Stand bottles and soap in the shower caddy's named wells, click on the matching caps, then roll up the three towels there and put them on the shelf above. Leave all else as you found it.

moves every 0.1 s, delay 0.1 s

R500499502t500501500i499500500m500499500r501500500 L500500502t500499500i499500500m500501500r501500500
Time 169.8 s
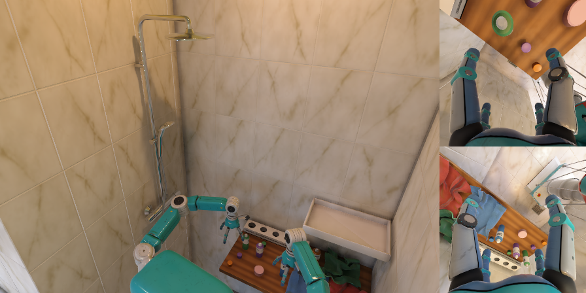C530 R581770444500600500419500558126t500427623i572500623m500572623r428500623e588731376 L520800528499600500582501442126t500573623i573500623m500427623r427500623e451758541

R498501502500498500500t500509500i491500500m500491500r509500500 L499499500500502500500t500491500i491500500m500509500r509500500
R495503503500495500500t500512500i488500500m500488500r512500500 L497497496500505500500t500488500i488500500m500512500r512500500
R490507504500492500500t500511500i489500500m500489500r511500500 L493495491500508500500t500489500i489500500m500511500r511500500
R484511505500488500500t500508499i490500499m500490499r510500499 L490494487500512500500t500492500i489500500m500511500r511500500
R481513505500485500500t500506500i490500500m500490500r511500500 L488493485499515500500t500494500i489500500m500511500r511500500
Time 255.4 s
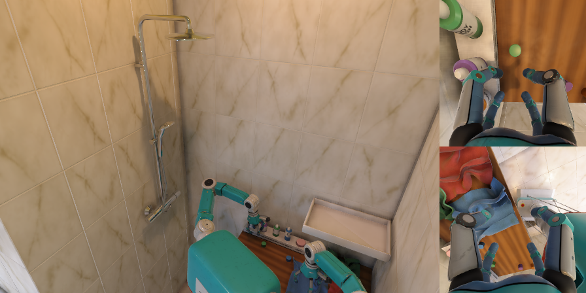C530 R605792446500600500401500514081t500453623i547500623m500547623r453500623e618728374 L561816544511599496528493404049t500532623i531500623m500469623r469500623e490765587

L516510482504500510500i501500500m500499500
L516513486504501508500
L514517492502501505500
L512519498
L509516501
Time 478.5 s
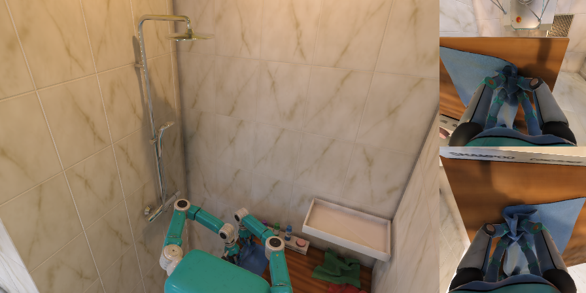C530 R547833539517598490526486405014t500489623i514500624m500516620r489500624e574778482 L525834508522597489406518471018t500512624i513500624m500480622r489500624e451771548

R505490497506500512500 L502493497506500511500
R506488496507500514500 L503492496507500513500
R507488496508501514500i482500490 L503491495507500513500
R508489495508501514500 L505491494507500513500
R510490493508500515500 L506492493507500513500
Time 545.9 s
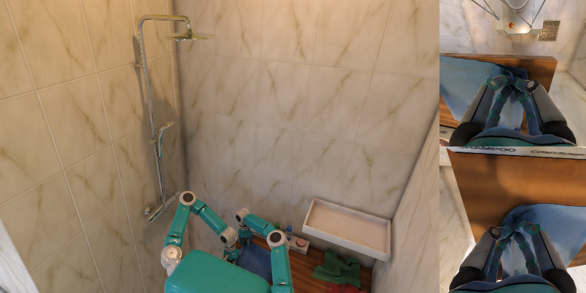C530 R544832539512599493527490404005t500494625i512500624m500513622r486500622e573768481 L520833501512599493404510472005t500508624i511500624m500489622r487500623e458755544

hold
L498500499501500501500
L500499499
hold
Rt500516490i479500487m500483490r517500490 Lt500484490i479500486m500515491r520500488
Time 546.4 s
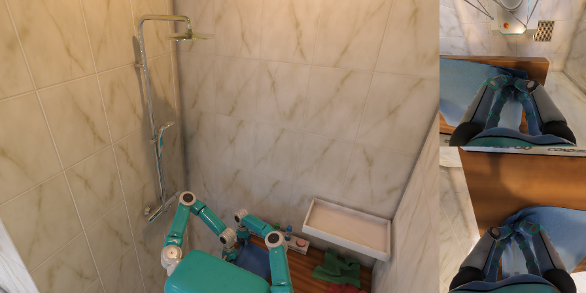C530 R543833540511599495527492404005t500494624i512500624m500513622r486500622e572768481 L518834502510599494404508473005t500508624i511500624m500489622r487500623e458755544

R500499499500500501500t500506495i488500493m500491495r510500495 Lt500493494i488500492m500508495r512500493
R501498499t500493498i501500498m500502499r499500499 L500498499t500506498i502500497m500497500r499500498
R501497499t500487499i508500500m500507501r494500501 L501497499t500512499i508500499m500492502r493500500
R501496499500500501500t500487499i508500499m500508501r493500501 L501496498501500501500t500512500i509500499m500491502r493500500
Rt500490500i507500500r493500501 L501496499m500491501r493500500
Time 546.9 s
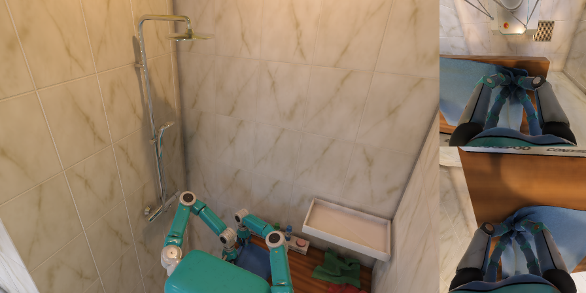C530 R543833540510599495527492404022t500483623i517500623m500518623r483500623e574768481 L519833502509599495404508473021t500518623i517500623m500483623r482500623e459754544

R501497498t500497500i503500500m500503501r497500501 L500497499t500503500i504500500m500496500r497500500
Rm500500501r499500500 Lm500499500r500500501
Rt500502499i498500499m500497499r503500499 Lr499500500
Rt500505498i492500497m500492497r509500497 Lt500496498i495500498m500505498r505500498
Rt500508497i488500495m500488494r512500495 Lt500492497i490500496m500510496r510500495
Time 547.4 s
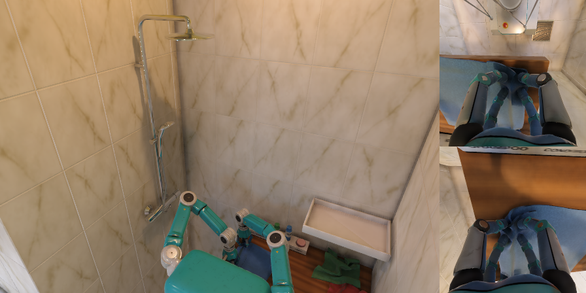C530 R543832540509599495527492404020t500482622i516500621m500516622r484500622e574767481 L519833502509599495404507473024t500519622i518500622m500481622r481500622e459754544

Rm500491496 Lt500491497i488500495m500512495r512500495
Rt500503500i496500499m500496499r504500499 Li492500497
Rt500500501i500500501m500500501r500500501 Lt500497499i497500499m500504499r504500499
Rt500499501i501500501 Li499500500m500502500r502500500
Ri501500501r500500501 Lt500499500i501500501m500500501r501500501
Ri501500501m500500501r499500501 Li502500502m500499501r500500501
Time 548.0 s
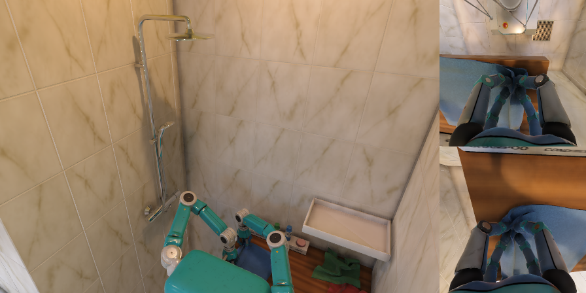C530 R543832540509599494527492404015t500485622i513500621m500513621r487500621e574767481 L519833502509599495404507473015t500515622i513500620m500487621r486500621e459754544

Rt500499501i502500501m500501501 Lt500500501r499500501
Rr499500501 Li502500501m500499500
Ri501500501 Lm500499501
Li501500501r499500501
Rr499500500 Li501500501
Re503510501
R499498500m500501500e505517500
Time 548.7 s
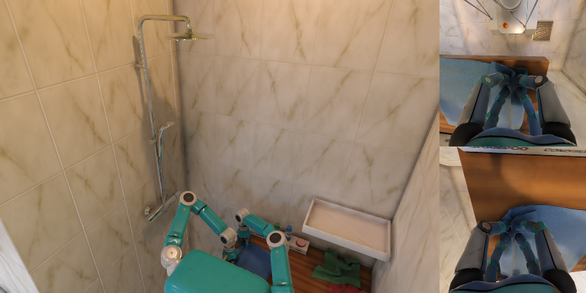C530 R543832540509599494527492404017t500484623i515500622m500514622r486500622e575769481 L519833502509599495404507473018t500516623i516500623m500484623r483500623e459754544

R499499500501500500500e505519501
Ri501500500e504517500
R499498499e502519500 L500498499
Re500520500
R500499500e498520500
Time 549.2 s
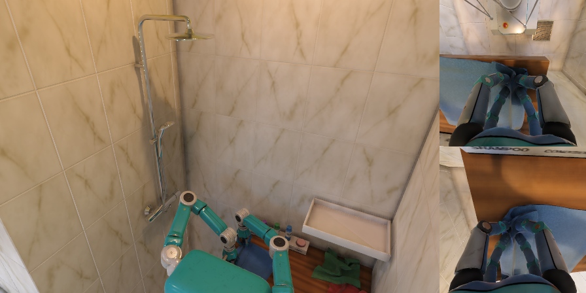C530 R543832540509599495527493404018t500484623i515500622m500515622r485500622e576779481 L519833502509599495404507473018t500516623i516500623m500484623r483500623e459754544

Re498511500
hold
hold
R500492498501500503500t500499500 L500496499500500501500t500501500i501500500m500499500r499500500
R503486497503500505500t500493501i507500501m500507501r493500501 L500492499t500510502i511500502m500489502r490500502
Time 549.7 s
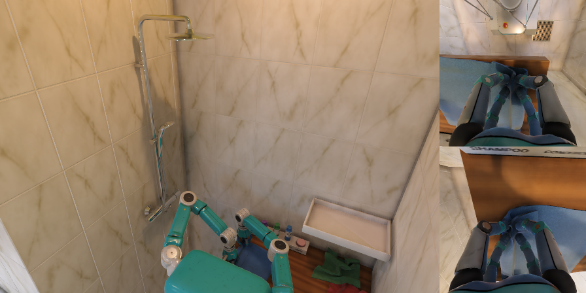C530 R543831540508600495527493404018t500484623i516500622m500515622r485500622e577781481 L519832502508600495404507473018t500516623i516500623m500484623r483500623e459754544

R510482493504500507500t500483501i517500501m500518501r482500501 L501487499501500501500t500526502i526500502m500473502r474500502
R515482488504500508500t500479501i522500501m500523501r477500501 L502485500501500502500t500532500i534500500m500466500r467500500
R521487484503500506500t500484499i518500500r481500500 L505485503t500526499i527500499m500472499r473500499
R526494481502500504500 L507487506500500500500t500514498m500484498r484500498
R526497480501500503500 L508491509500500499500i507500499
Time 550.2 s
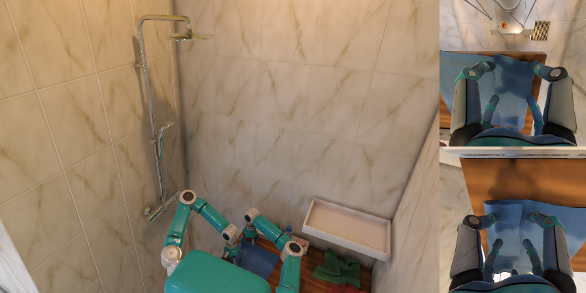C530 R552825533497600502528503404063t500462623i537500623m500538623r462500623e596782476 L521826503507600496404505473088t500551624i550500624m500450624r450500624e459750543

R526497480501500503500t500499500 L510494510499500498500
R526497480501500503500 L510495511499500498500
R526498480501500503500 L510495511499500498500
R523498477501500502500 L510495511499500498500e499499500
R518498474 L510496512499500498500
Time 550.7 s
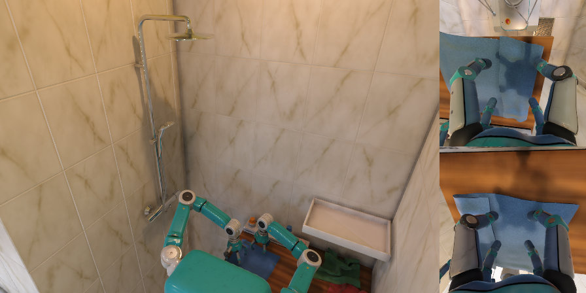C530 R566824522492600505527507404065t500461623i539500623m500539623r460500623e614785465 L527824509510599494404508473092t500552623i552500623m500447623r447500623e458751543

R511499470e520508482 L510496512500500498500
R505500468 L510497512499500498500
R502500467499500499500 L510498512499500498500
R501500468 L508498512499500498500
R501500474499500499500 L506499509500500498500
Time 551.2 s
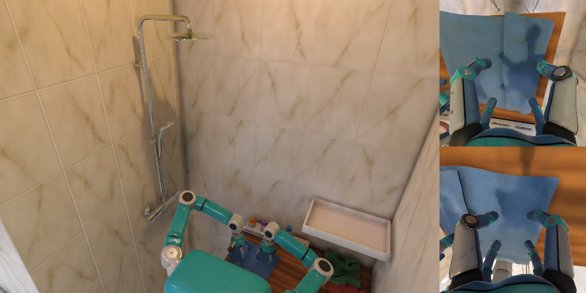C530 R569825506493600505527506404065t500461623i539500623m500539623r460500623e623788456 L532823516513599492404511473092t500552623i552500623m500447623r447500623e459753544

R500500482499500499500 L504499506
R500499491 L502499503500500499500
R500499497
L500498499
R499499499
hold
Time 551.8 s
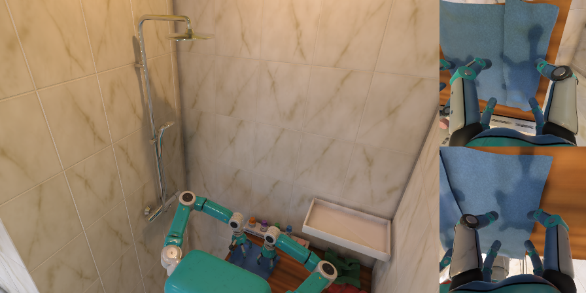C530 R569825501494600504527505404065t500461623i539500623m500539623r460500623e625788454 L534823518515599492405512472092t500552623i552500623m500447623r447500623e458754544

hold
R499500498499501499500 L499500500501500502500
R498502497499502499500 L499501501503501505500
R497504496499504498500 L498503501505503509500
R497506494499505497500e499496502 L497504501506504511500
R496507493498505496500e499492503 L497505501507504512500
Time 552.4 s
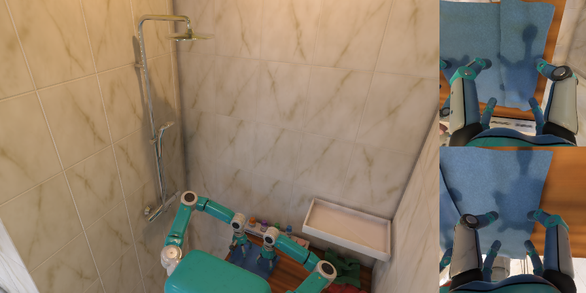C530 R568827500496600502523503403065t500461623i539500623m500539623r460500623e624788455 L533824519505600496403504476092t500552623i552500623m500447623r447500623e464753542

R496508494498505497500e498494503 L497505502507503513500
R497509495 L497505502507503512500
R499509497 L498507501506503510500
R499509498 L498510500504502507500
R499509499 L498511501502501504500
